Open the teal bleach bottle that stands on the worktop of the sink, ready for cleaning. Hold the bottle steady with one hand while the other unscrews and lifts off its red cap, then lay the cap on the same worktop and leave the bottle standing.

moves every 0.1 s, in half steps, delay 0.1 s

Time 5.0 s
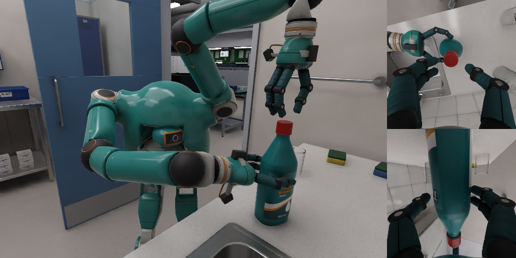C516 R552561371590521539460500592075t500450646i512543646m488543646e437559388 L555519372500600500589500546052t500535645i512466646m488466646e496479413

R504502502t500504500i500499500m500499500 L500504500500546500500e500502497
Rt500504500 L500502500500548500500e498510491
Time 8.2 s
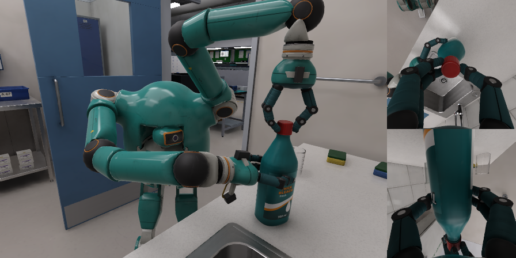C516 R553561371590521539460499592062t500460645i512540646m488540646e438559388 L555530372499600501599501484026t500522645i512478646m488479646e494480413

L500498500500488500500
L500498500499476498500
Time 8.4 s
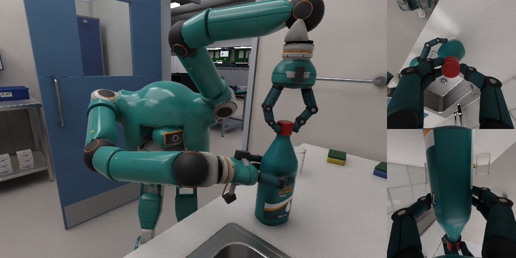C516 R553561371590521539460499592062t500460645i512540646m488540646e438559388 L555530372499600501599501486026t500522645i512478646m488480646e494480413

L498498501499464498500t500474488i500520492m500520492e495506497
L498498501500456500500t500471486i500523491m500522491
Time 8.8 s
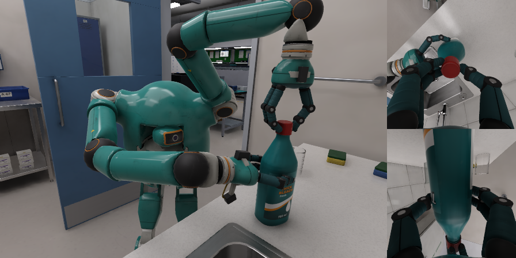C516 R553561371589521540460499591062t500460645i512539646m488540646e439559388 L555530372500600500599500514025t500522645i512479646m488479646e493482412

L501498502500424500500t500469484i500524490m500525489
L500498500500414500500e496524483
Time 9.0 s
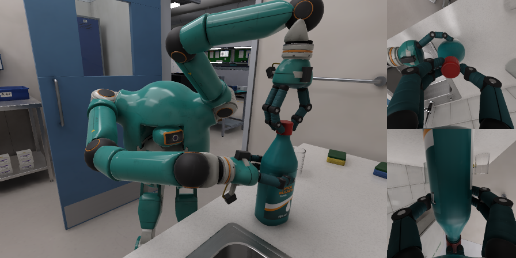C516 R553561371589521540459499591062t500460645i512539646m488540646e439559388 L555529372499600500592501538025t500522645i512479646m488480646e493484410

L500498500500406500500
L500498503500402500500
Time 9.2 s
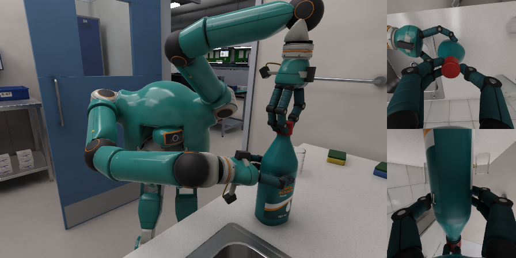C516 R554561371590521539460499592062t500460645i512539646m488540646e439559388 L555529372499600500574501567025t500522645i512479646m488480646e492487408

L500498503502398499500e496530480
L498498501502398499500
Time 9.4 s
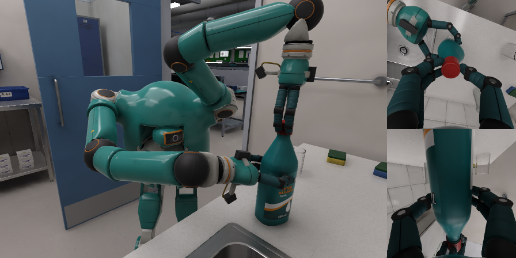C516 R554561371590521539460499592062t500460645i512539646m488540646e439559388 L555529372499600500544501590025t500522645i512479646m488480646e492491405

L498498501500398500500e499512493
L500498503500398500500e499504498
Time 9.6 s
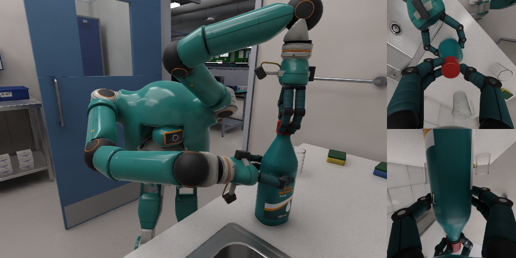C516 R554561371590521539460499592062t500460645i512539646m488540646e439559388 L555529372500600500506500600025t500522645i512479646m488480646e491494403

L500498503500400500500e500500500
L500498500500400500500e499504498
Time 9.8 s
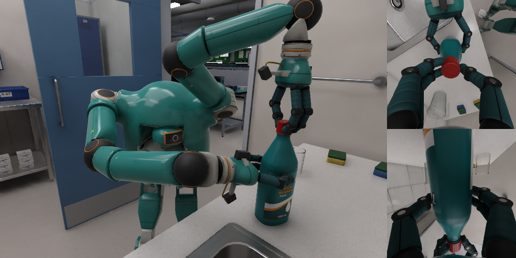C516 R554561372590521539460500592062t500460645i512539646m488540646e439559388 L555529373500600500468500595025t500522645i512479646m488480646e491494403

L497498500500400500500e498500501
L498498501502398499500e499504498
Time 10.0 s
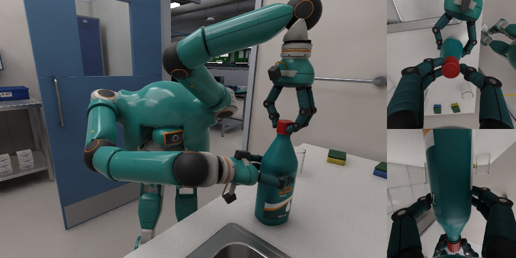C516 R554561371590520539460499592062t500460645i512539646m488540646e439559388 L555529372500600499435500576025t500522645i512479646m488480646e491495403

L498498501502398499500e498500501
L497498500500400500500e500500500
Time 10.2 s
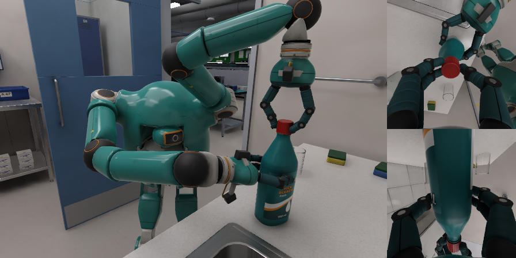C516 R554561371590521539460500592062t500460645i512539646m488540646e439559388 L555529373500600500411500546025t500522645i512479646m488480646e491495403

L497498500500400500500e500496503
L500498500500398500500e500500500
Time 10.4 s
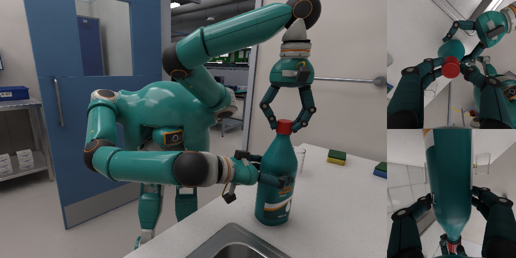C516 R553561371590521539460500592062t500460645i512540646m488540646e438559388 L554529372500600500400500510025t500522645i512479646m488480646e491495403

L500498500500398500500e500500500
L499498498500398500500e500496503
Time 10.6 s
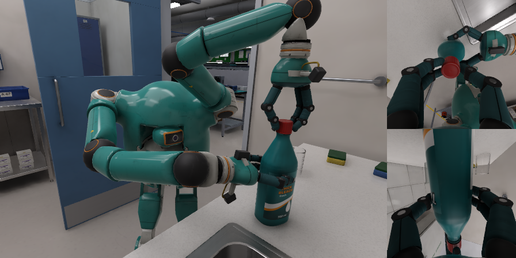C516 R553561371590521539460500592062t500460645i512539646m488540646e438559388 L554529372500600500404500471025t500522645i512479646m488480646e491495403

L499498498500398500500e500500500
L500498500500398500500e500500500
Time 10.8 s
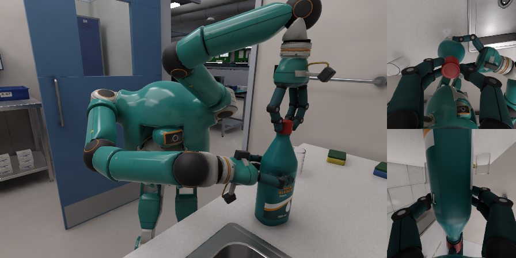C516 R553561371590521539460500592062t500460645i512540646m488540646e438559388 L554529372500600500422500437025t500522645i512479646m488480646e491494403

L500498500500398500500e500500500
L500498500500398500500e500496503
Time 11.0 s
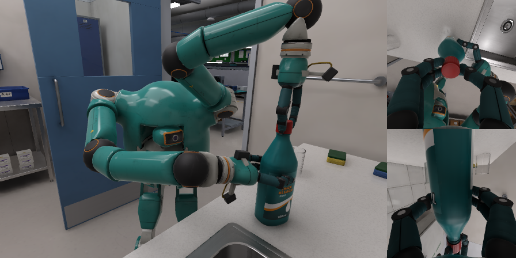C516 R553561371590521539460500592062t500460645i512540646m488540646e438559388 L554529372500600500452500412025t500522645i512479646m488480646e491495403

L502498499500400500500e504498499
L502496499500402500500e500496503
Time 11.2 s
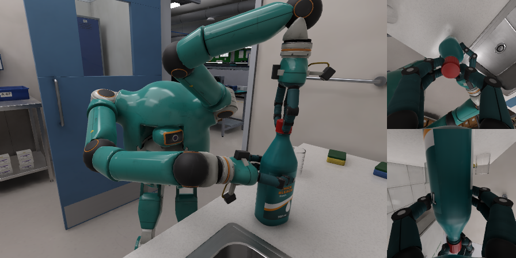C516 R553561371590521539460500592062t500460645i512539646m488540646e438559388 L554529372500600500489500401025t500522645i512479646m488480646e491494403

L500494500500418500500
L500492500500440500500e505506493
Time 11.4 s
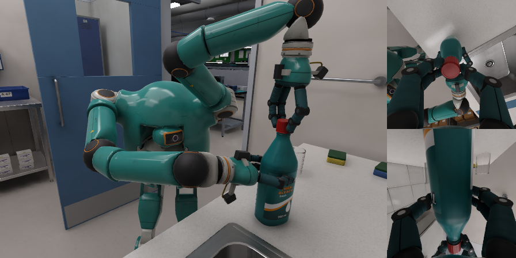C516 R553561371590521539460500592062t500460645i512540646m488540646e438559388 L554528372500600500524500403025t500522645i512479646m488480646e491494403

L502498499502468499500e503506495
L500498500
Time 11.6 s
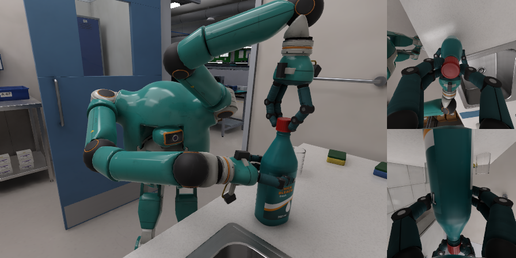C516 R553561371590520539461499592062t500460645i512539646m488540646e438559388 L555528372500600500542501409025t500522645i512479646m488480646e492495402

L500500500500498500500
hold
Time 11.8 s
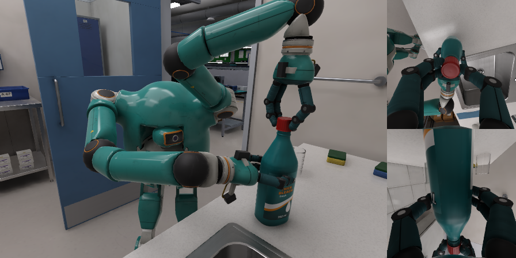C516 R553561371590521539460499592062t500460645i512539646m488540646e438559388 L555528372500600501544500410025t500522645i512479646m488480646e492495402

L500500500
Lt500471486i500523491m500523491
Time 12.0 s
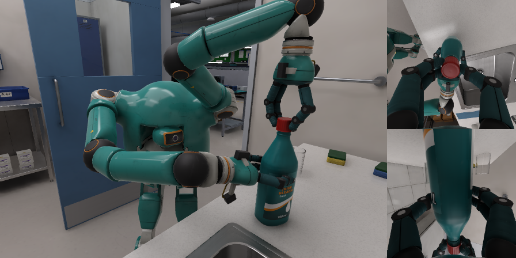C516 R553561371590521539460499592062t500460645i512539646m488540646e438559388 L555528372500600501544501410025t500522645i512479646m488480646e492495402

L500496500t500477490i500518493m500518493
L500492500497500500500t500483494i500514496m500513496
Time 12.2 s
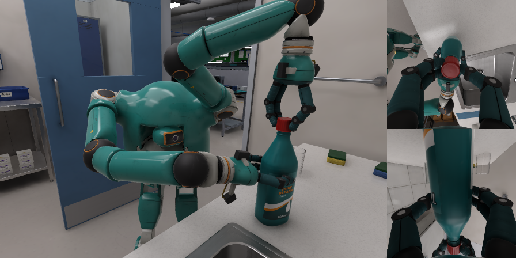C516 R553561371590521539460499592062t500460645i512539646m488540646e438559388 L555528372500600501544501410025t500522645i512479646m488480646e492495402

L498484501t500487496i500511497m500510497
L498478501t500490497i500509497m500509497
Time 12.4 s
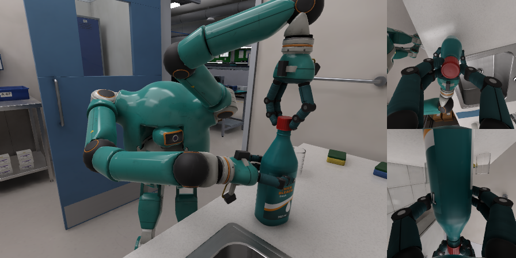C516 R553561371590521539460499592062t500460645i512539646m488540646e438559388 L555526372500600500544500410026t500522645i512479646m488479646e492495402

L500470500t500496499i500505499m500504499
L501462502i500504499
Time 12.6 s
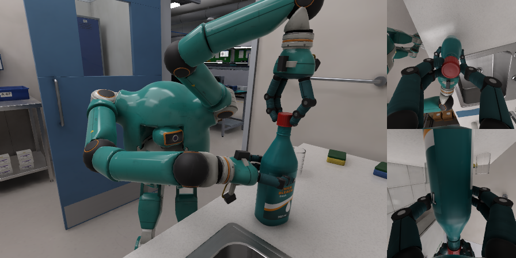C516 R553561371590521539460499592062t500460645i512539646m488540646e438559388 L554524372500600500544499410027t500523645i512479646m488479646e492494403

L509458511500504500500e518472508
L522460523501508502500e523462514
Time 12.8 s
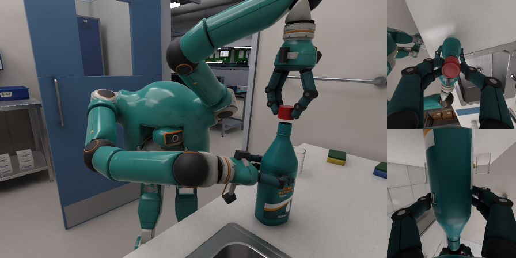C516 R553561371590521539460499592062t500460645i512539646m488540646e438559388 L555519372500600500544500410028t500524645i512478646m488479646e494492403

L544478544501516502500
L562502565500524500500
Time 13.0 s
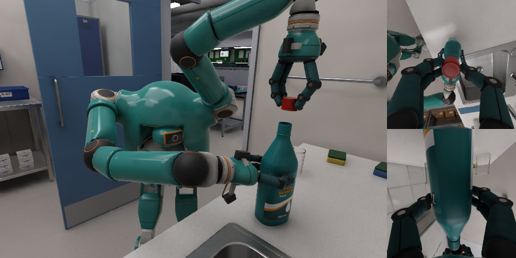C516 R553561371590521539460499592062t500460645i512539646m488540646e438559388 L558515375500600500540500408028t500524645i512478646m488479646e496488405

L569522573500526500500
L563538567500526500500e524478506
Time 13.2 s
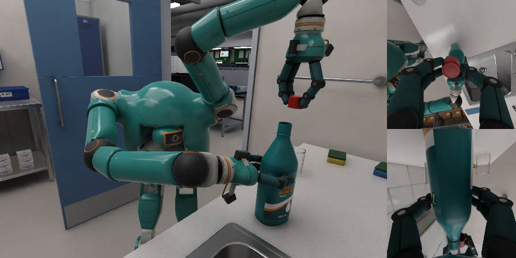C516 R553561371590521539460499592062t500460645i512539646m488540646e438559388 L566516383500600500531500405028t500524645i512478646m488479646e499485405

L550560555502522499500e515488503
L537580542502520499500e509504492
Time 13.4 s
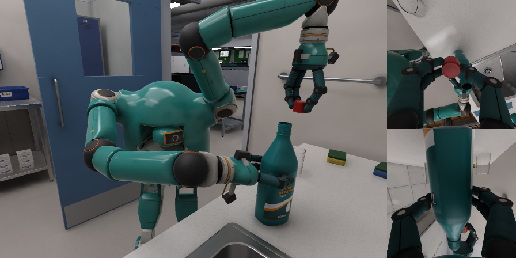C516 R553561371590521539460499592062t500460645i512539646m488540646e438559388 L572521390499600499521499402028t500524645i512478646m488479646e502482406

L525594529502518499500e504518483
L519600518500514500500e504524478
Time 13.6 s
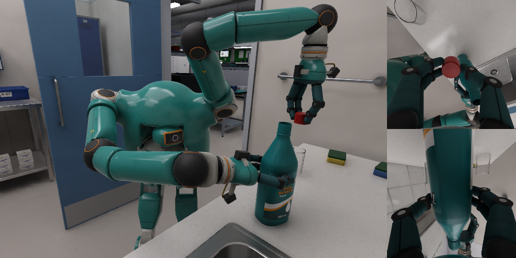C516 R553561371590521539460499592062t500460645i512539646m488540646e439559388 L576531394499600500514500401028t500524645i512478646m488479646e503482405

L509602511500512500500e502530475
L505602506500510497500e500532476
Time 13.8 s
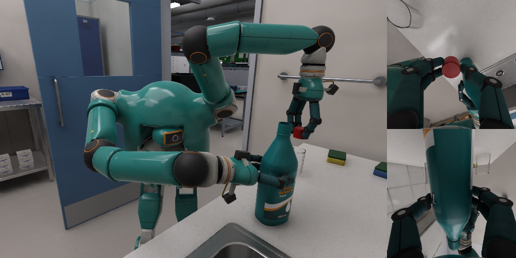C516 R553561371590521539460499592062t500460645i512539646m488540646e438559388 L578543396499600500509500400028t500524645i512478646m488479646e504485403

L503602503500508497500e499536474
L500604503500508500500e505538472
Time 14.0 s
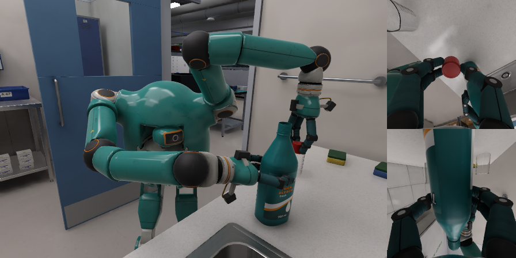C516 R553561371590521539460499592062t500460645i512539646m488540646e438559388 L578554396500600500505500400028t500524645i512478646m488479646e504488400

L498602501500508500500e509542471
L500600500500508500500e510538472
